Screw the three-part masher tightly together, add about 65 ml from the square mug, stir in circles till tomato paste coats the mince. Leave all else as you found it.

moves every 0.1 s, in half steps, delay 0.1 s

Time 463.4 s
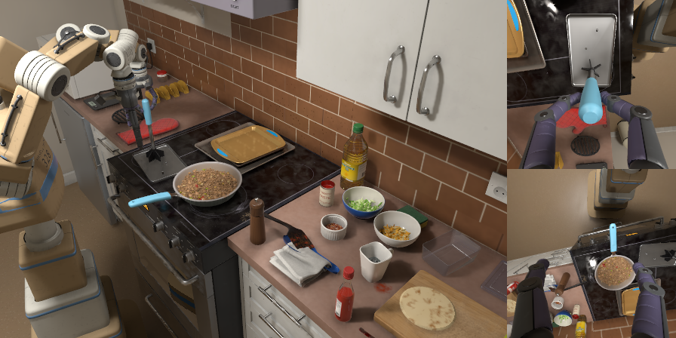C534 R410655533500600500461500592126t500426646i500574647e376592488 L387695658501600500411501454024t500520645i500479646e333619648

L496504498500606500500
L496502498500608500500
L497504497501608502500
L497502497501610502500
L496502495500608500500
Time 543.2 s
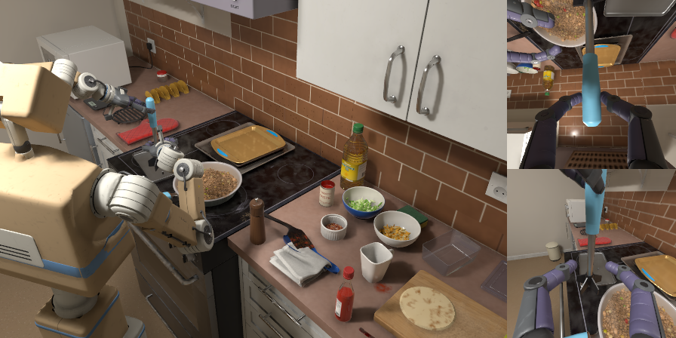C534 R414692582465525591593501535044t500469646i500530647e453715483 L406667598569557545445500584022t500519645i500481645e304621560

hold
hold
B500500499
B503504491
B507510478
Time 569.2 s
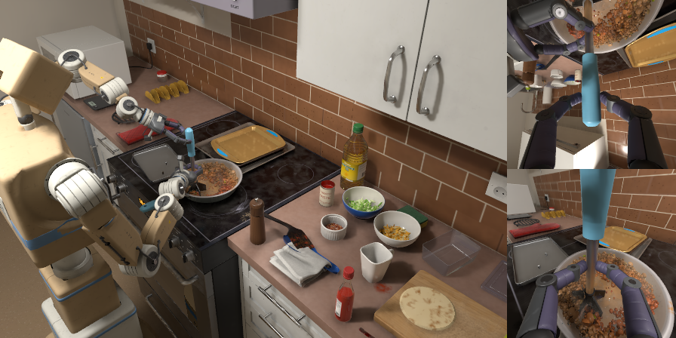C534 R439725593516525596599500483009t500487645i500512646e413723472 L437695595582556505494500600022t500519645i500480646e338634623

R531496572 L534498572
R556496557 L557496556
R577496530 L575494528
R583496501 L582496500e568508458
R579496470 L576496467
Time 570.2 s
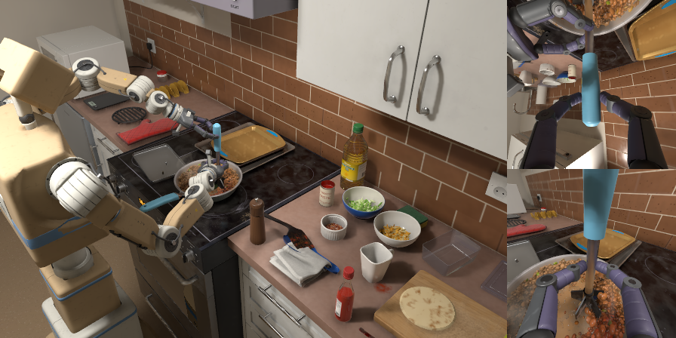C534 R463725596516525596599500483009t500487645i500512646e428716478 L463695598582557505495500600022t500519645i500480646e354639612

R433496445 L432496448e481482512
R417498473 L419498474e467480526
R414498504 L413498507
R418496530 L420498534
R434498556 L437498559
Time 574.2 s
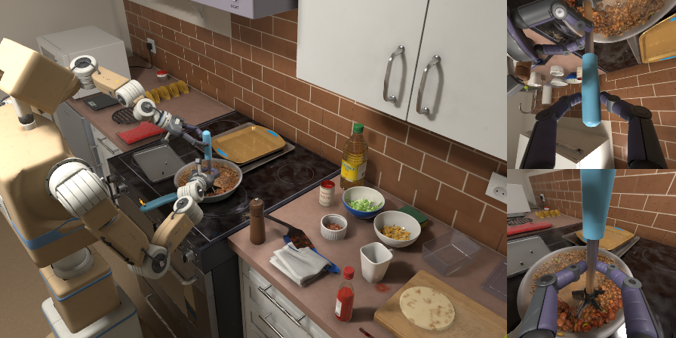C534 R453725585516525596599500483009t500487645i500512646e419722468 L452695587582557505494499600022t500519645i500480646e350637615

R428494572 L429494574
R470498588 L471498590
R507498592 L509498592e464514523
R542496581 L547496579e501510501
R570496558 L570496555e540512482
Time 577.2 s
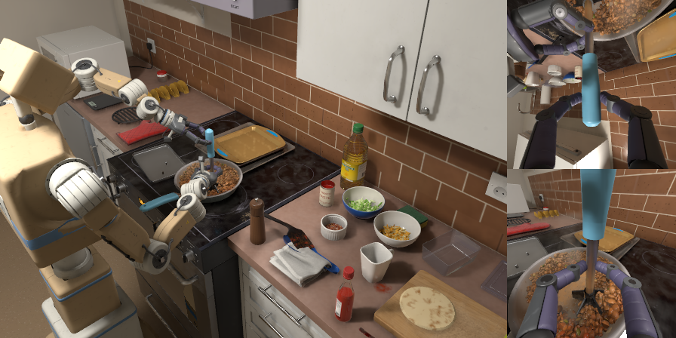C534 R455725587516525596599500483009t500487645i500512646e419722471 L454695589582556505494499600022t500519645i500480646e351639615

R418498547 L419498548
R446498575 L448498576
R477498590 L478498591
R517498588 L518498590e474510516
R550496571 L551496573
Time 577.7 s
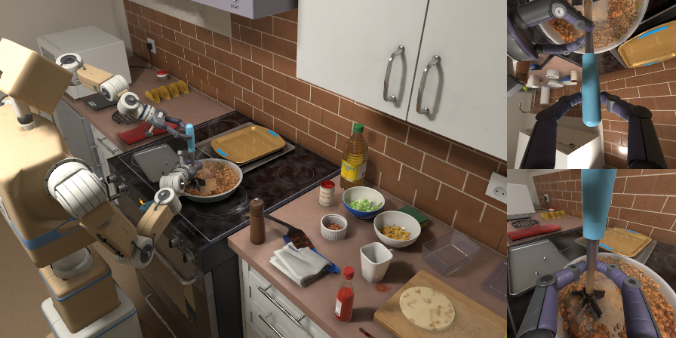C534 R439725601516525596599500483009t500487645i500512646e408722481 L438695603582556505494500600022t500519645i500481646e334640627

R578494542 L579494541
R592496507 L590494506
R589494469 L585494468
R571494439 L569494436
R541496415e528516439 L538494412
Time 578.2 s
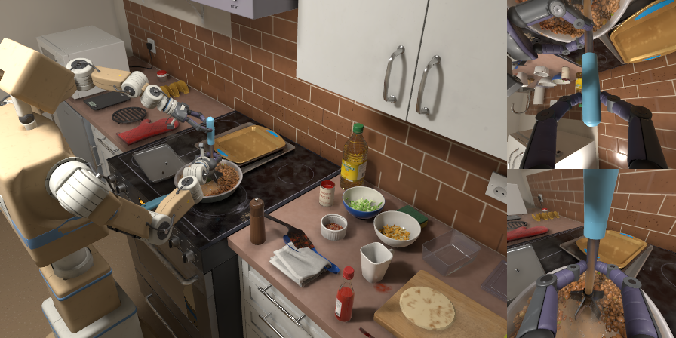C534 R458725610516525596599500484009t500487645i500512646e421713491 L458695612582557504495500600022t500519645i500480646e346642620

R508496403 L503496401
R468496410 L465496410e510486488
R435498430 L435498430e486480508
R413498466 L413498469
R405498501 L405498504
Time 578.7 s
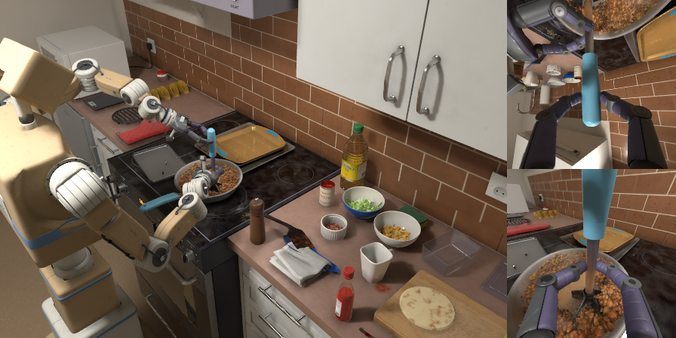C534 R457725587516525596599500483009t500487645i500512646e418722472 L456694589582556505494499600022t500519645i500480646e352639614

R414498539 L415498541
R434498567 L435498568
R467498585 L470498585
R502496591 L504496592
R541496576e558456571 L541496576e501508501
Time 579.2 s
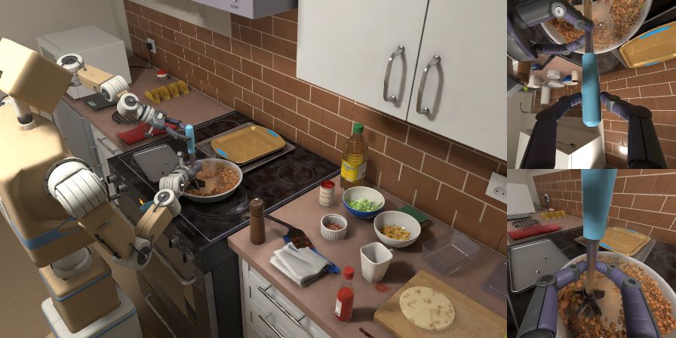C534 R438725599516525596599500483009t500487645i500512646e406723480 L438695601582556505494500600022t500519645i500481646e334640627

R572496556e577450556 L570496555e539506480
R591496519 L590496517
R595496482 L593496482
R575494446 L573494446
R554494420 L550494418
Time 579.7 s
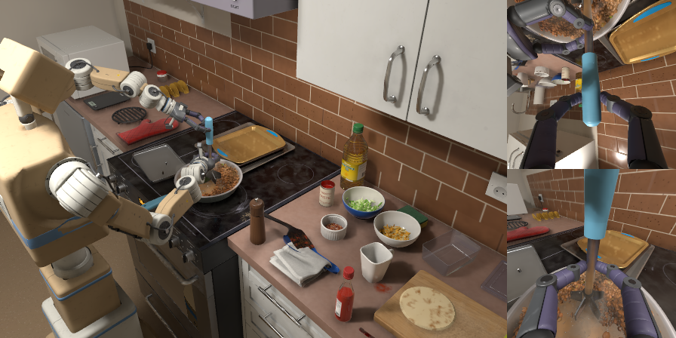C534 R457725610516525596599500484009t500487645i500512646e422713491 L457695613582557504495500600022t500519645i500481646e345643621

R516496409 L513496403
R486496409 L485496407e522492477
R481496444 L481496444e510492488
hold
hold
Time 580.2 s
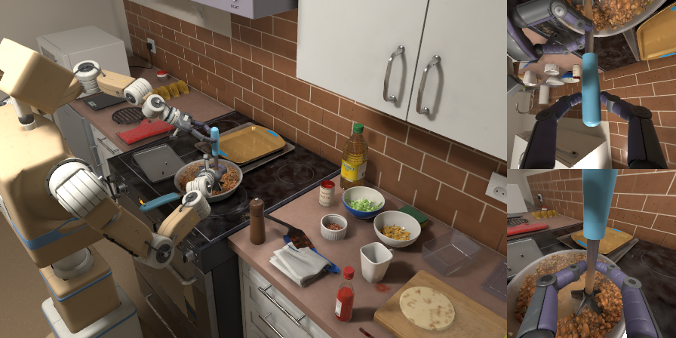C534 R461725590516525596599500483009t500487645i500512646e423719475 L461694592582556505494499600022t500519645i500480646e354642613

R499498501
R497496497
hold
R497496494
L496496498
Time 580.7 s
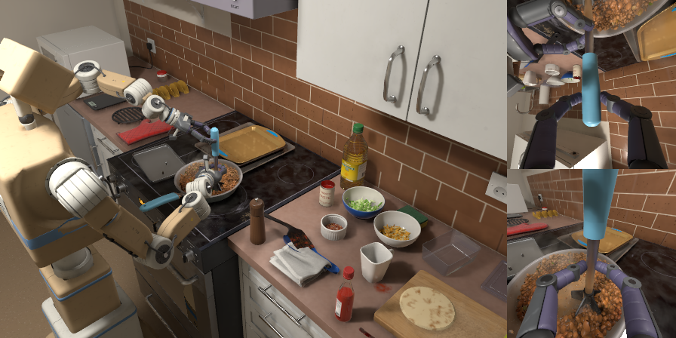C534 R462725590516525596599500483009t500487645i500512646e423719475 L461695592582557505495500600022t500519645i500481646e354642613

R499496496
hold
hold
hold
hold
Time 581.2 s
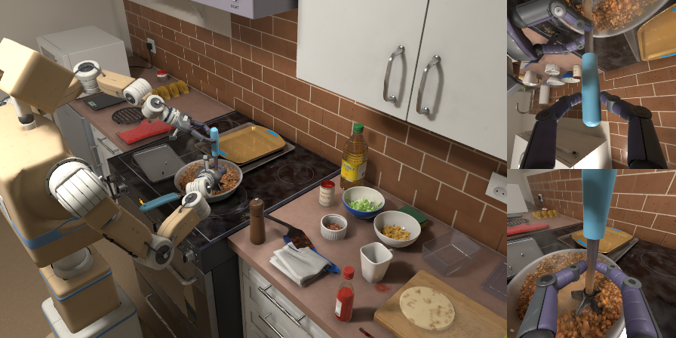C534 R462725590516525596599500483009t500487645i500512646e423719474 L461695592582557505495500600022t500519645i500480646e354642613

hold
hold
hold
hold
hold
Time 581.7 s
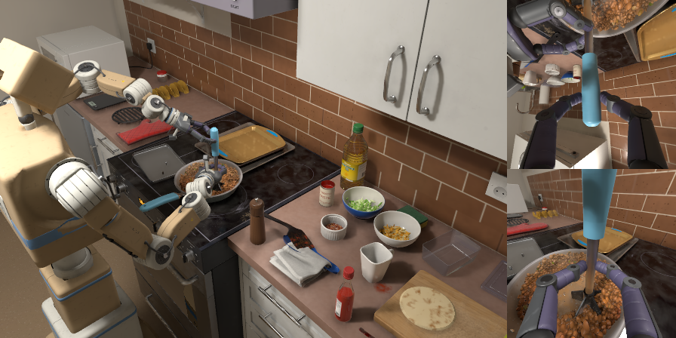C534 R462725590516525596599500483009t500487645i500512646e423719474 L461695592582557505495500600022t500519645i500480646e354642613

hold
hold
hold
hold
hold
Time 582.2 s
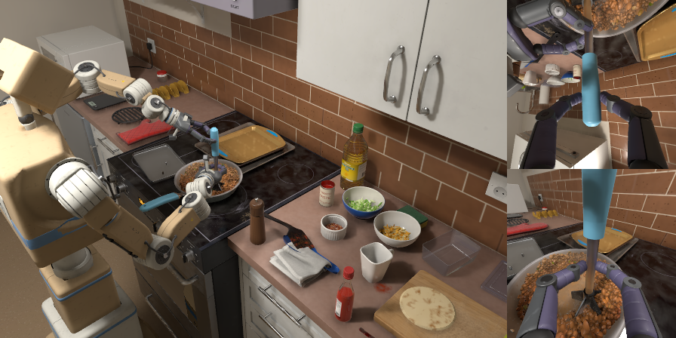C534 R462725590516525596599500483009t500487645i500512646e423719474 L461695592582557505495500600022t500519645i500480646e354642613

hold
hold
hold
hold
hold
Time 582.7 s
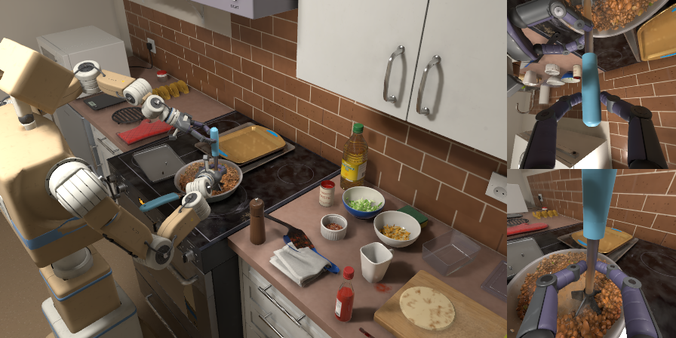C534 R462725590516525596599500483009t500487645i500512646e423719474 L461695592582557505495500600022t500519645i500480646e354642613

hold
hold
hold
hold
R499480499 L499480499
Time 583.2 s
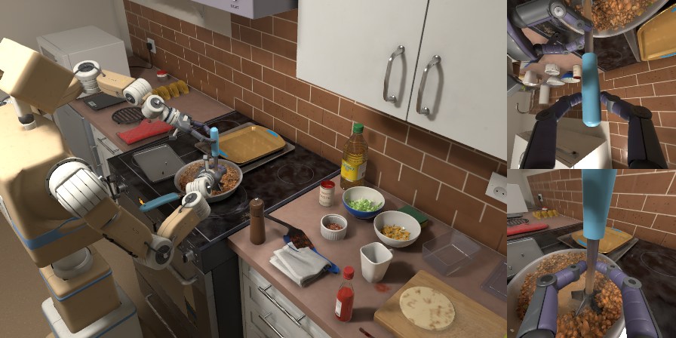C534 R462725590516525596599500483009t500487645i500512646e423719474 L461695592582557505495500600022t500519645i500480646e354642613

R501464501 L501464501
R512452510 L511452512
R519452515 L519452515
R503482486 L503482486
R480514453e492516456 L480514453
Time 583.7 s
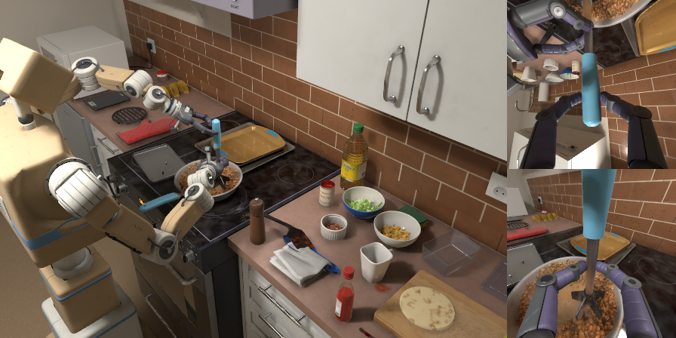C534 R464716592516525596599500483009t500487645i500512646e426716478 L464686594582557505495500600022t500519645i500481646e354638611

R461528446e476526448 L459528445
R449526463 L449526463
R444524484 L442524485e479502522
R441520501 L440520504e472502529
R440512521 L443512523e462502535
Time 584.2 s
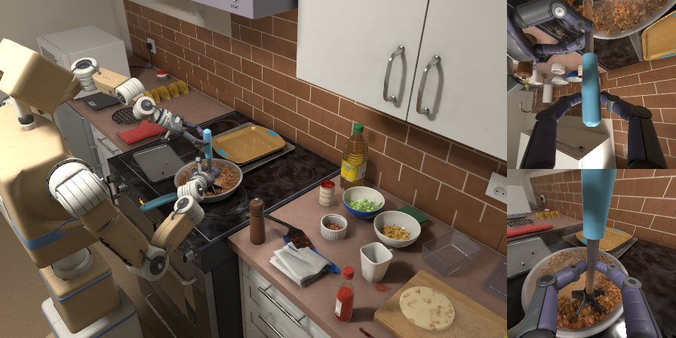C534 R455722582516524596599500483009t500487645i500512646e419723467 L454692584583556505494500600022t500519645i500480646e352639613

R444508536 L448508538
R459502552 L463502551
R478500561 L481500562
R499498561 L502498561
R518498557 L519498556
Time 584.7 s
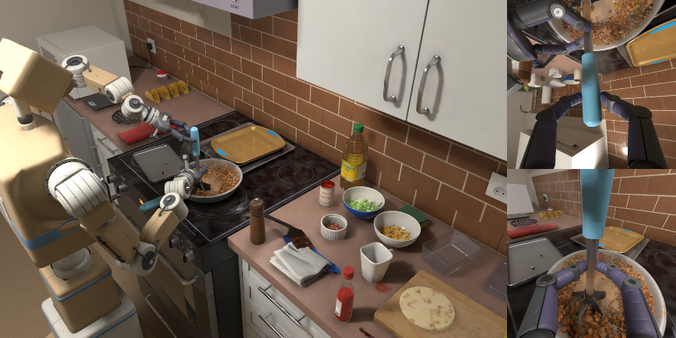C534 R444725593516525596599500483009t500487645i500512646e411723475 L443694595582556505494500600022t500519645i500481646e341640623

R535498547 L538498544
R550496530 L549496529
R555496509 L554496505
R556496484 L553496483
R544498459 L540498458e547498462
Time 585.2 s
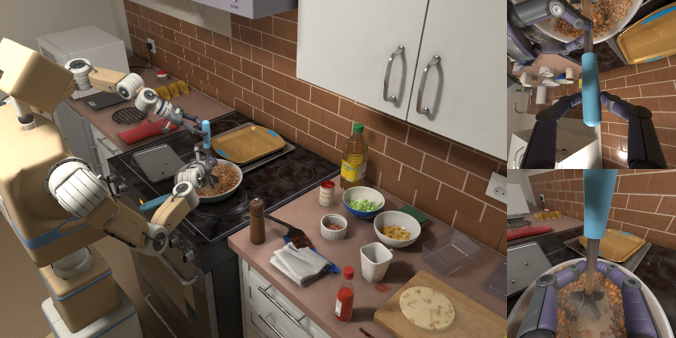C534 R454725604516525596599500484009t500487645i500512646e419717486 L454695606582557504495500600022t500519645i500481646e344643621

R523498443 L521498440
R495496436 L494496435
R470496438 L468496439
R446496457 L446496457
R431496476e463520472 L431498476
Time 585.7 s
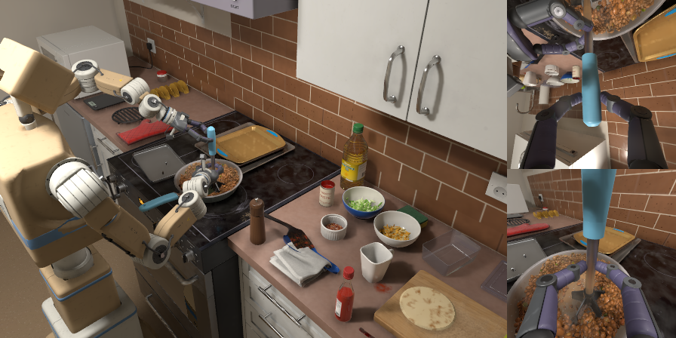C534 R458725590516525596599500483009t500487645i500512646e419721475 L457695592582557505494500600022t500519645i500481646e351641615

R425496504 L425496504
R430498530 L428498531
R444498557 L446498559e435498542
R465498577 L468498577
R498496583 L503496582
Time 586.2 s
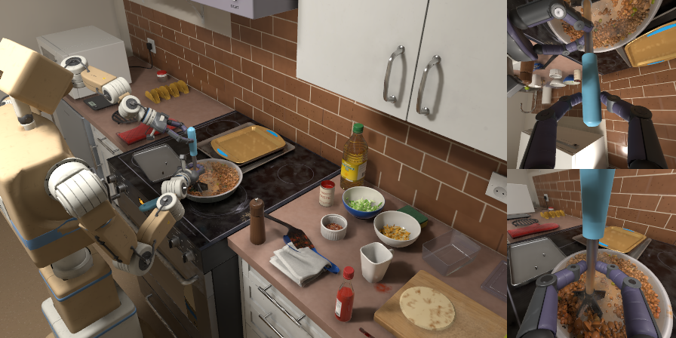C534 R440725593516525596599500483009t500487645i500512646e408724475 L439695596582556505494500600022t500519645i500481646e338640625

R533496576 L536496576
R565496555 L565496555
R581496525 L580496524
R587496490 L585496489
R581494460 L576494459e577502445
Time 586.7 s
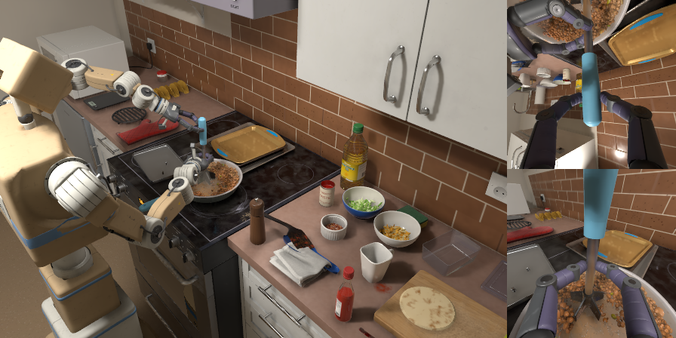C534 R451725611516525596599500483009t500487645i500512646e416715492 L450695614582557504495500600022t500519645i500481646e340644624

R562494434 L558494433e566496444
R536496415 L533496415
R502498408e501530428 L498496407
R469496417e483532429 L468496415
R440498436 L439498437
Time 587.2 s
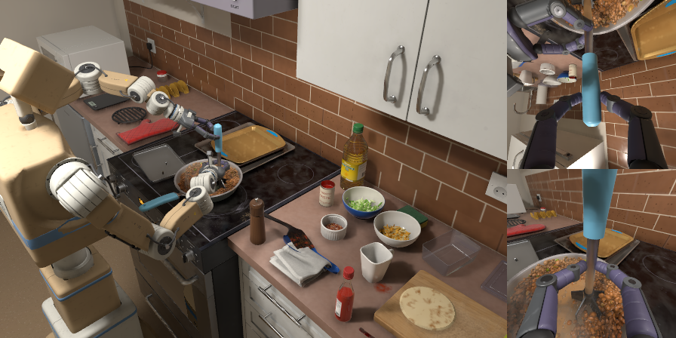C534 R464725594516525596599500483009t500487645i500512646e423718479 L463695596582557505494500600022t500519645i500481646e354643613

R418498459 L418498462
R408496495 L410496497
R411496528 L413498527
R432498556 L433498557
R453498576 L455498578e429504544
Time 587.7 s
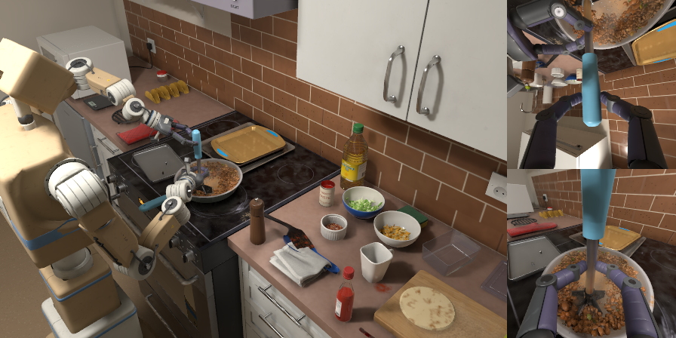C534 R444725587516525595599500483009t500487645i500512646e408725471 L443694589583556505494499600022t500519645i500481646e344641621

R487498586 L490498586e452506528
R517496583e541464574 L521496584e478510512
R550496565e567456560 L551496567e514512495
R575496542t500528485i500456466 L574496541e546508476
R587496509 L583496507
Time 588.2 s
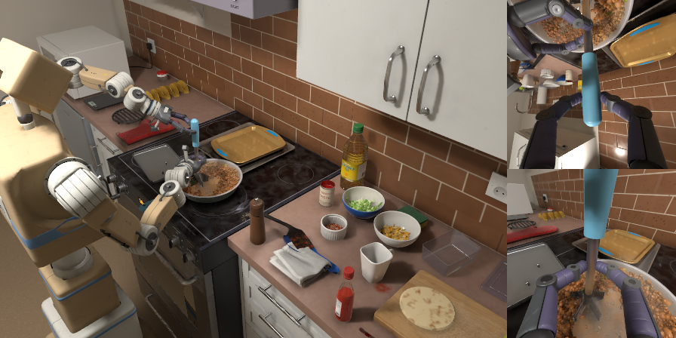C534 R444725609516525596599500483009t500487645i500512646e413718488 L443695611582557504495500600022t500519645i500481646e335643627

R584496479 L581496476
R568494447 L568494444
R549496424 L545496422
R517496413 L514496410
R488496410 L485496410
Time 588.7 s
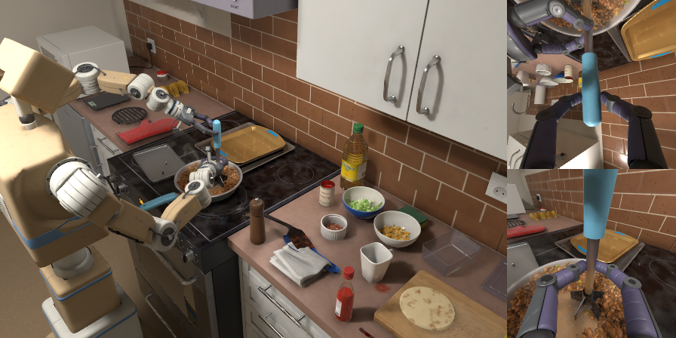C534 R464725601516525596599500484009t500486645i500511646e425715485 L463695604582557504495500600022t500519645i500481646e352644615

R453496426 L452496425e497488500
R428498447 L428498447
R414498479 L414498481
R412498503e451516491 L412498505
R443498509 L444498511
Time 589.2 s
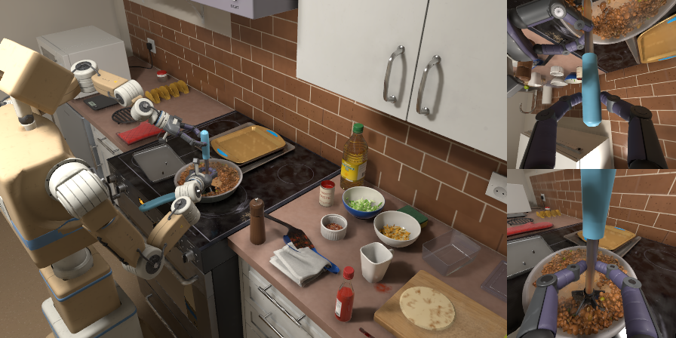C534 R451725585516525596599500483009t500486645i500512646e414724469 L450694587583556505494499600022t500519645i500481646e349642617

R481498504 L483498505
hold
hold
L497496497
hold
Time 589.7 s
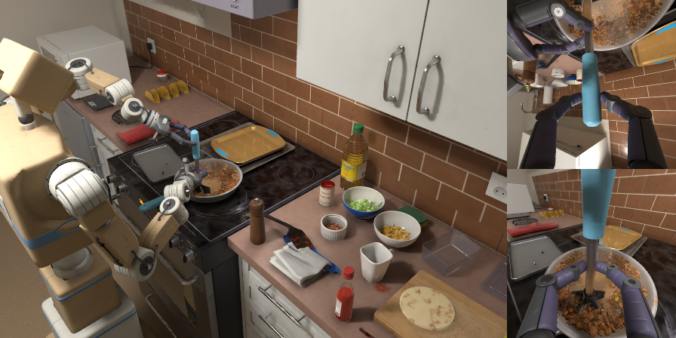C534 R444725586516525596599500483009t500486645i500512646e410725469 L444695589582557505495500600022t500519645i500481646e345641621

R496496498
L497498500
hold
hold
hold
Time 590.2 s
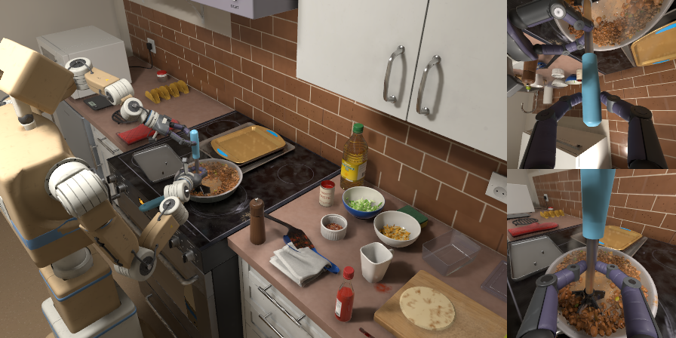C534 R444725586516525596599500483009t500486645i500512646e410725469 L443695589582557505495500600022t500519645i500481646e344641621

hold
hold
hold
hold
hold
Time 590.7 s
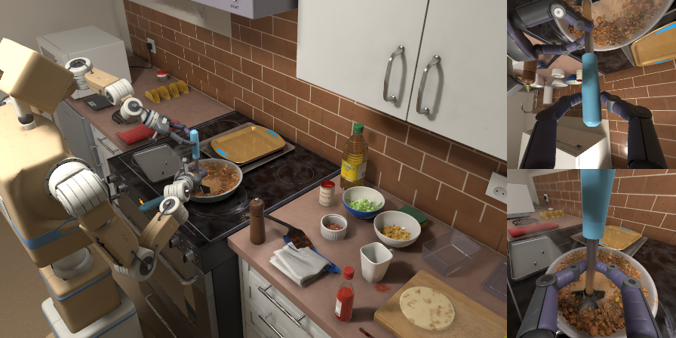C534 R444725586516525596599500483009t500486645i500512646e410725469 L443695589582557505495500600022t500519645i500481646e344641621

hold
hold
hold
hold
hold
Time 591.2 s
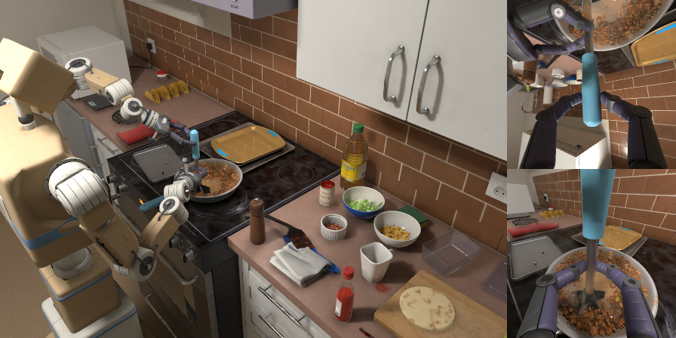C534 R444725586516525596599500483009t500486645i500512646e410725469 L443695589582557505495500600022t500519645i500481646e344641621

hold
hold
R494496503 L496498504
R475496529 L475498532
R458496561 L460496562
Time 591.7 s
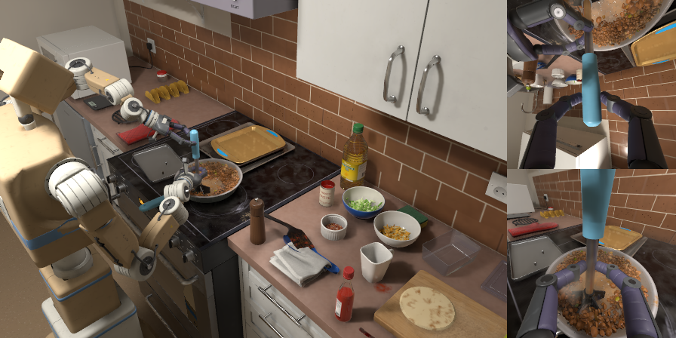C534 R444725587516525596599500483009t500486645i500512646e410725469 L443695589582557505495500600022t500519645i500481646e344641621

R472496584 L474496584
R504496589 L505498588e468510519
R544498574 L544498574e509506497
R573496552 L573496552e539508480
R589496513 L589496513e568510461
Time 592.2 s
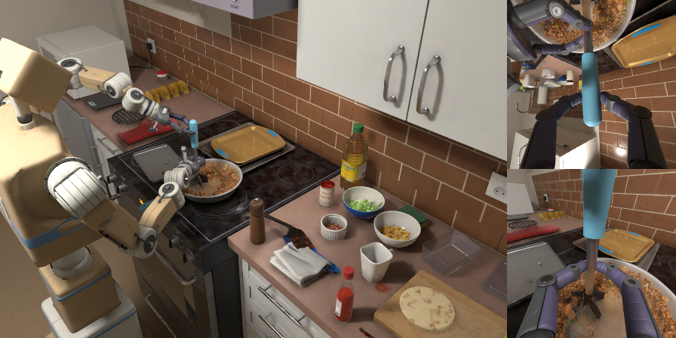C534 R443725607516525596599500484009t500486645i500511646e411719487 L442695610582557504495500600022t500519645i500481646e334644628

R591494478 L589494478e580508448
R577494445 L573494440e577504442
R554496420 L550496415
R515496407 L512496404
R479496407 L478496406
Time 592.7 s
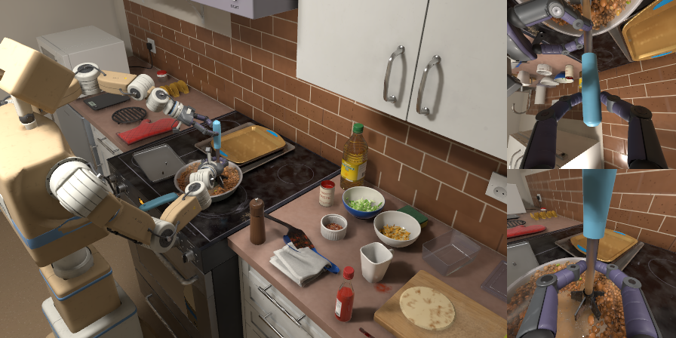C534 R464725600516525596599500484009t500486645i500511646e424715484 L463695603582557504495500600022t500519645i500481646e352645615

R443496427 L442496426
R418498453 L418498453e471490524
R410498494 L410498494e452488539
R413498527 L414498528
R434496556 L437498556
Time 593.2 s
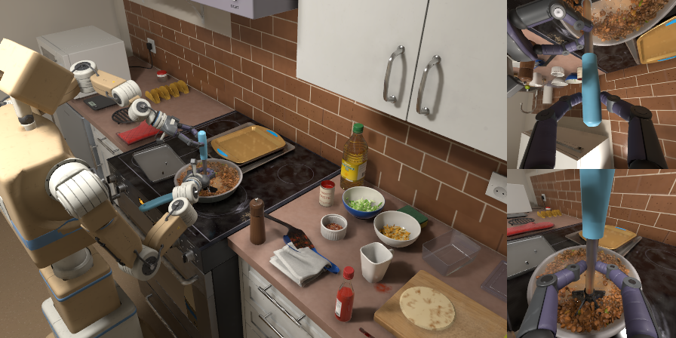C534 R449725585516525596599500483009t500486645i500511646e412724470 L448695587583556505494499600022t500519645i500481646e348642619

R459498574 L462498574
R492498579 L494498579
R523496572 L524496570
R549496553 L551496551
R567496528 L567496528e545502475
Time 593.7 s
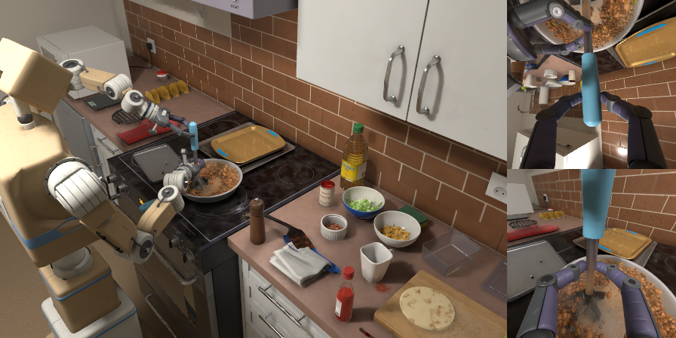C534 R442725603516525596599500483009t500486645i500511646e408721485 L442695606582557504495500600022t500519645i500481646e335645627

R571494497 L569494495
R565494470e551486490 L563494468
R547496448 L544496445
R523496437 L521496434
R495496436 L494496435
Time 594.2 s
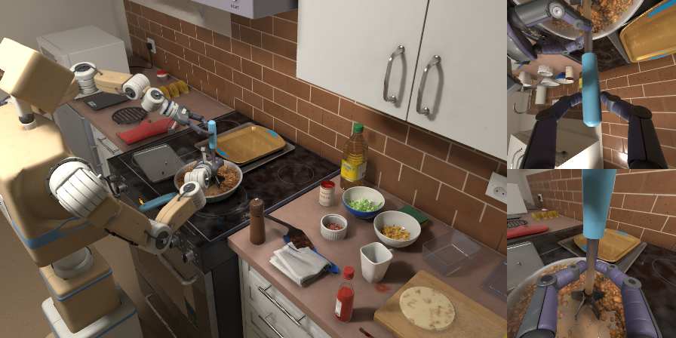C534 R459725601516525596599500484009t500486645i500511646e420717485 L459695604582557504495500600022t500519645i500481646e348645619

R472496444 L471496442
R453496459 L452496460
R444496481 L443496482
R440498504 L442498505e465494527
R445498524 L448498524e461494528
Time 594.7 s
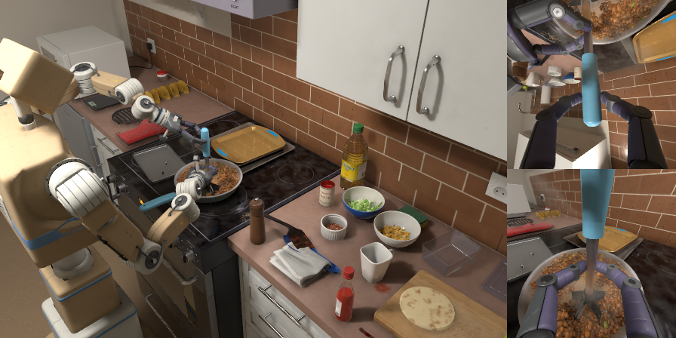C534 R452725589516525596599500483009t500486645i500511646e413723474 L451694591582556505494500600022t500519645i500481646e347644619

R458498540 L459498541e457500530
R474498551 L474498551e461502526
R495496556 L497498558
R518496554 L521498554
R542496540 L542498540
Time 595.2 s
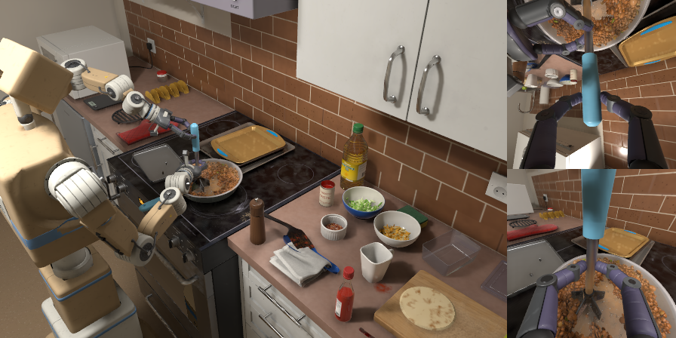C534 R443725600516525596599500483009t500486645i500511646e409721482 L443695603582556505495500600022t500519645i500481646e337644626

R561496522t500529483i500457467 L559496522
R565496494 L565496494
R562496467 L562496467
R546494444 L544494442
R524494429 L521496426
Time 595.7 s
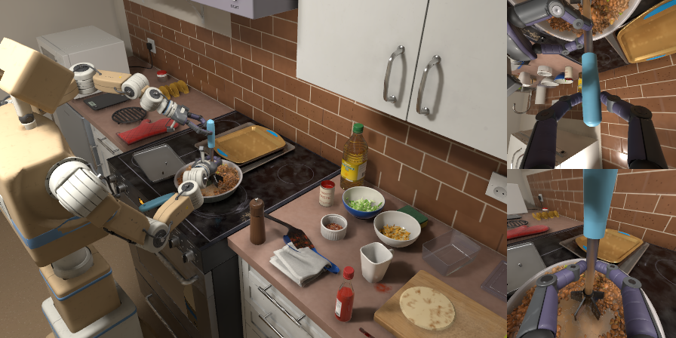C534 R458725604516525596599500484009t500486645i500511646e419716487 L458695607582557504495500600022t500519645i500481646e347646620

R494496423 L491496423e525492477
R464498429 L463498431
R440498450e463526452 L437498450
R420496476 L419498474
R413496510 L415498511
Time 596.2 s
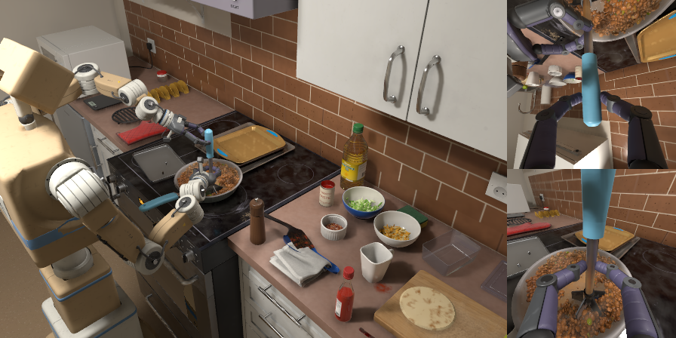C534 R455725586516525596599500483009t500486645i500512646e414723473 L454695588582556505494499600022t500519645i500481646e351644616

R421496541 L421498544
R447498569 L445498570
R473498585 L474498587e439504535
R508496588e534468575 L514498588
R544496577e567456566 L548496575
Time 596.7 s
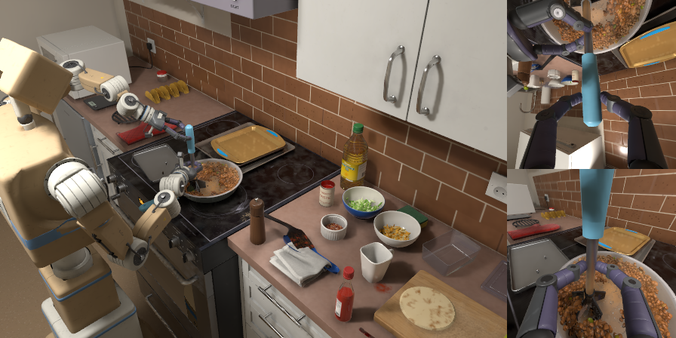C534 R439725598516525596599500483009t500487645i500512646e404723481 L438695601582556505494500600022t500520645i500481646e334645628

R578496548 L576496546
R594496513 L590496512
R590496473 L586496472
R577494442 L573494440
R548494417 L544494415
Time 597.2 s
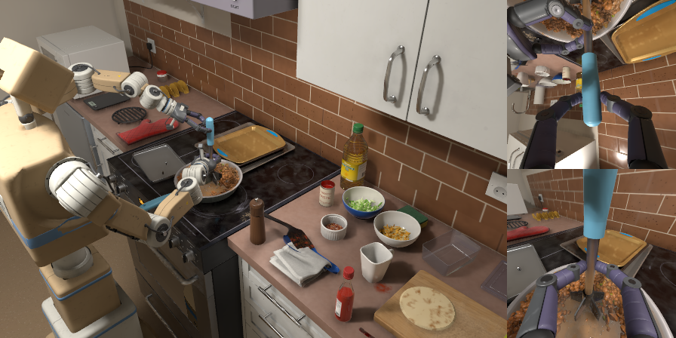C534 R458725608516525596599500484009t500486645i500511646e420714490 L457695611582557504495500600022t500520645i500481646e346646621

R516496403 L512496401
R476496404 L472498406e518494484
R450496423 L447496426e494490503
R458496455 L458496457
L483498488
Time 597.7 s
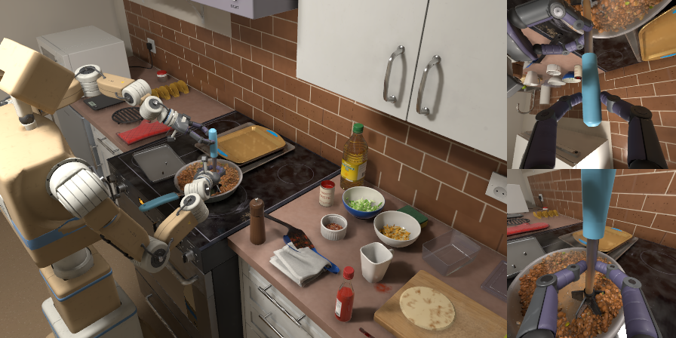C534 R459725586516525596599500483009t500487645i500511646e418722472 L458694588582556505494499600022t500519645i500481646e353645614

hold
hold
hold
hold
hold
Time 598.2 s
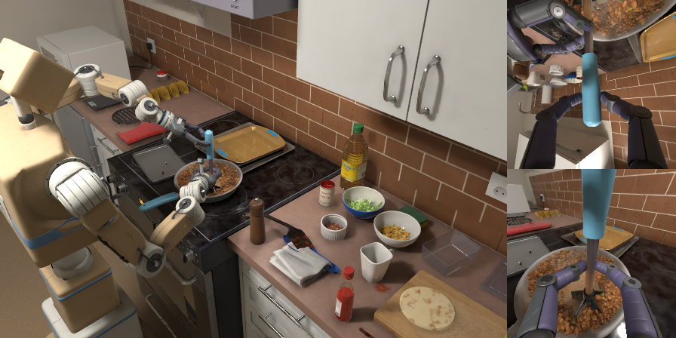C534 R457725584516525596599500483009t500486645i500511646e417722471 L456695587582557505495500600022t500519645i500481646e353645614

hold
hold
hold
hold
hold
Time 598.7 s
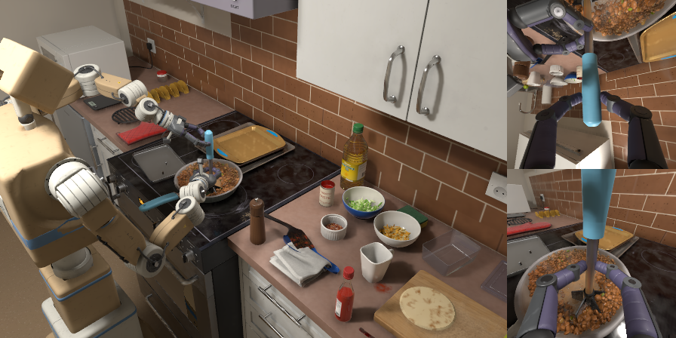C534 R457725584516525596599500483009t500486645i500511646e417722471 L456695587582557505495500600022t500519645i500481646e353645614

hold
hold
hold
hold
hold
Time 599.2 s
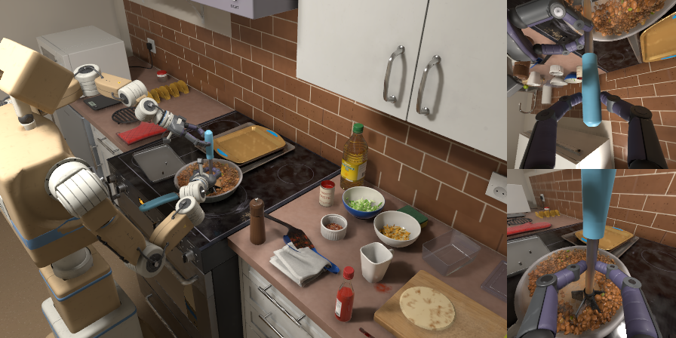C534 R457725584516525596599500483009t500486645i500511646e417722471 L456695587582557505495500600022t500519645i500481646e353645614

hold
hold
hold
hold
hold
